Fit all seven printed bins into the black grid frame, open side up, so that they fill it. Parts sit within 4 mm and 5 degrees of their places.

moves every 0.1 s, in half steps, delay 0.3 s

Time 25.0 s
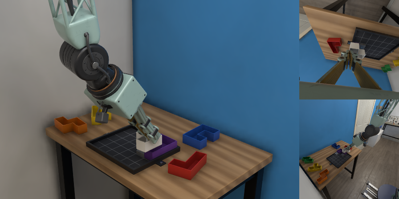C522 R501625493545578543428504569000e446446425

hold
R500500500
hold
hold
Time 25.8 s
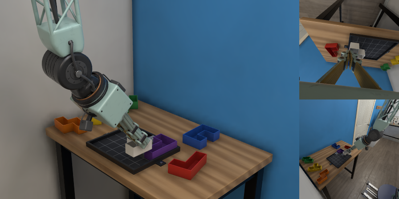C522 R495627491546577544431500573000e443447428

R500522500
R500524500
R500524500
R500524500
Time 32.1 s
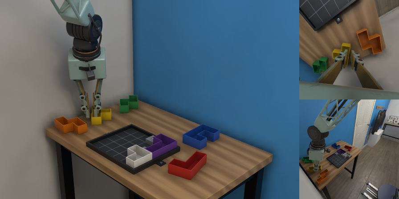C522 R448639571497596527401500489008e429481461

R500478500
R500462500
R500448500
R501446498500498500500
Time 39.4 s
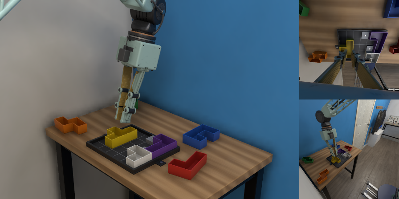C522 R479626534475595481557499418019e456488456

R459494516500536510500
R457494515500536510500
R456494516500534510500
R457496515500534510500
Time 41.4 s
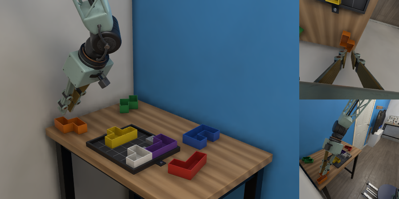C522 R430626551456580540433500426019e442467447

R487502503502510501500
R493502502502504501500
hold
R500500500
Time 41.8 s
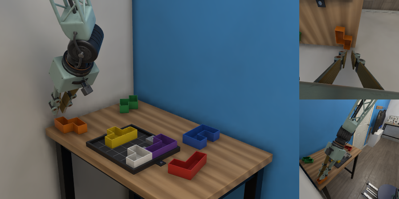C522 R424628552461578550421500438019e436464447

hold
hold
hold
R500508500
R499518502
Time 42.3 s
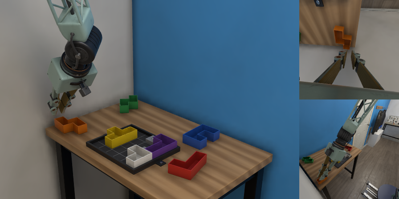C522 R424628552461577551421500439019e436464447

R499530502
R500538500
R500540500
R500534500
R500520500
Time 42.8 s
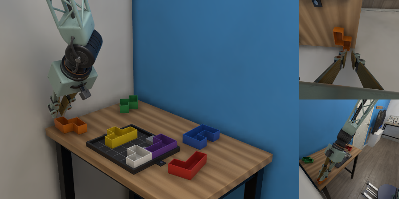C522 R423632553461577550421500439019e436467449

R500510500
hold
hold
hold
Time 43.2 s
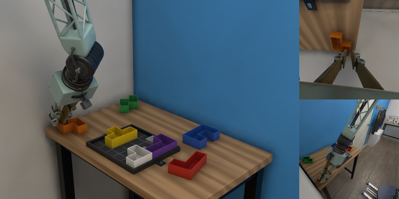C522 R423639553461577550421500439019e437472453

R500500500498500499481
hold
R500500500500500500500
hold
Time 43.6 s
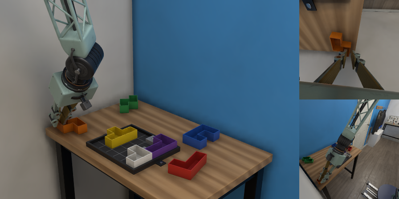C522 R423639553461577550421500439019e437472453

hold
hold
R498494499
R498480499
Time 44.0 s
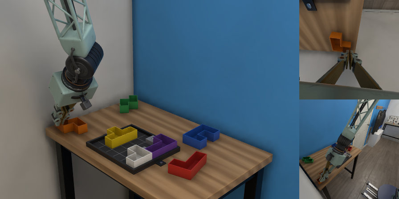C522 R423639553461577550421500439001e437472453

R500460500
R500446500
R505444497
R515454491
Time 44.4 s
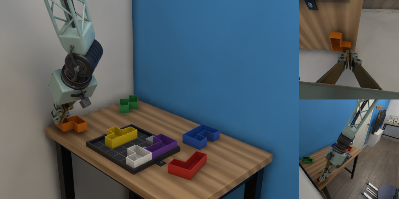C522 R423636552461577550421500439000e437471452

R534466484499498502500
R554476471499496502500
R570480461
R580484454502496501500
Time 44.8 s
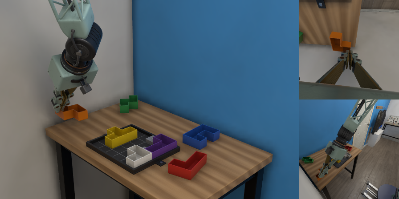C522 R426625551462578550421500439000e436463446

R584490452500494500500
R584496452497494500500
R583500454497494500500
R584504452
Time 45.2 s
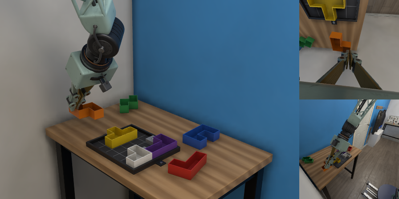C522 R441621542460577550422501437000e445459439

R584510452500496500500
R583514454500496500500
R582516456498496499500
R581518457498496499500
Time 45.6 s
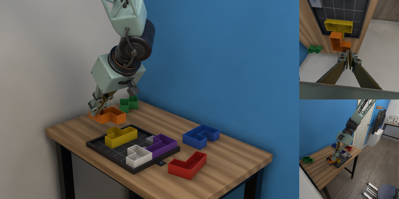C522 R460621531458577548425500434000e458459433

R571518460498496499500
R556518468
R538512479
R522506489500500497500
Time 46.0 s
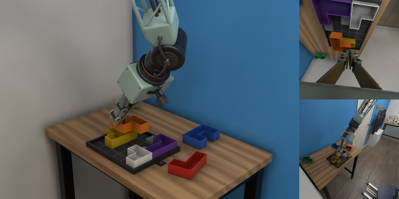C522 R478624521456577547427500432000e472463428

R508502496
hold
hold
hold
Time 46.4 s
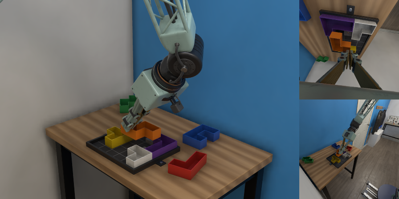C522 R485627517456577546428500431000e478466425

R500504500499498502500
R499510502
R499516502
R500518500
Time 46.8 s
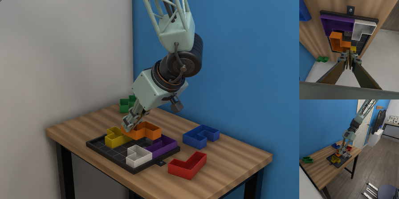C522 R485627517456577546428500431000e478466425

R500520500
R500524500
R500524500
R500522500
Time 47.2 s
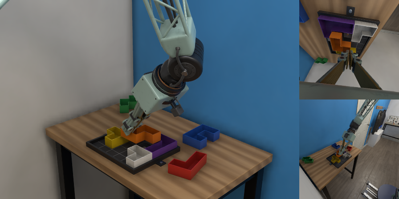C522 R485630517455577545428499430000e479468426

R500520500
R500518500
R500512500
R500506500
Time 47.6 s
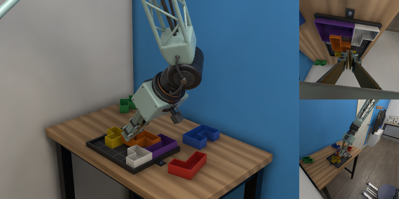C522 R485635517455577545428499430000e481472428

hold
hold
hold
R500500500500500500513
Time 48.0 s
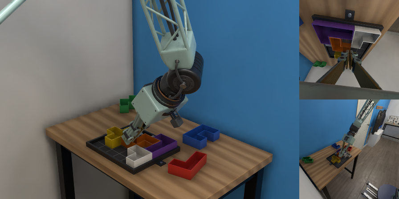C522 R485638517455577545428499430000e482474429

hold
hold
hold
hold
hold
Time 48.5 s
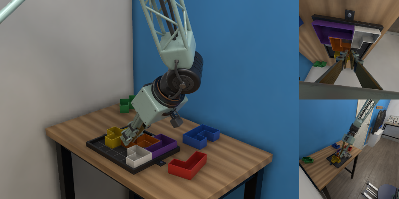C522 R485638517456577545428499430018e482474429

R500480500
R503460500
R510450500
R523456503
R548464508500498503500
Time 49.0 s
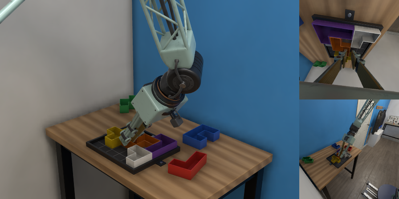C522 R485637517455577545428499430019e481473429

R572472509
R588484512502496501500
R592490513
R597500514503498500500
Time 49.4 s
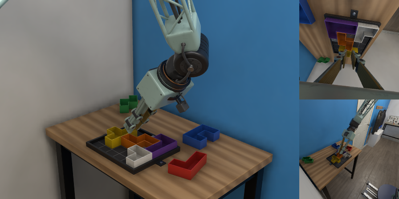C522 R491626518455577545428499430019e481468425

R597508514504498501500
R594514514
R587516513
R572516512503500500500
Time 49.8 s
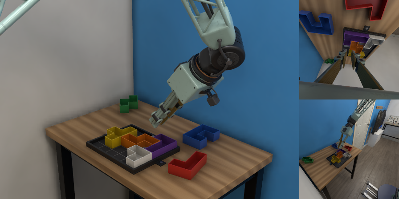C522 R511624520453577544431499428019e491476423

R555514508
R533512506
R515504504504502498500
hold
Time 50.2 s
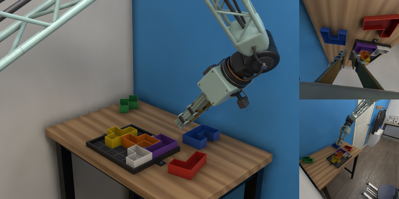C522 R530626523451576543432498427019e502490423

hold
R500500500
hold
hold
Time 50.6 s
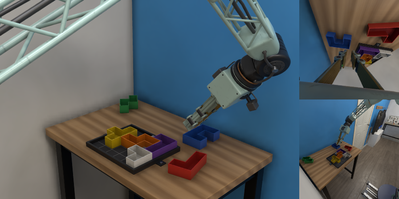C522 R535628523452576544432500427019e505494423

hold
R500508500
R500518500
R500532500500502500500
R498538499
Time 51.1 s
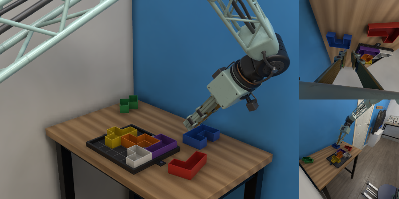C522 R535628523452576545432500427019e505493423

R500538500
R500532500
R500522500
R500510500
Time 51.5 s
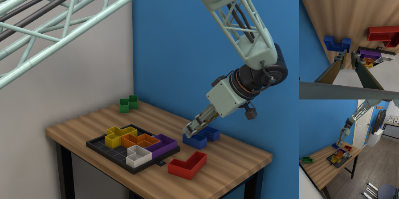C522 R535635523452576545431500427019e506497424

hold
hold
R500500500500500500481
hold
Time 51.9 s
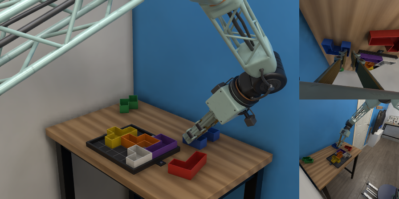C522 R535639523452576545431500427019e507500425

hold
hold
hold
hold
R500492500
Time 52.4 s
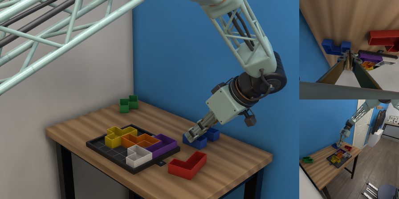C522 R535639523452576545431500427001e507500425

R500478500
R500460500
R500446500
R497446500497502500500
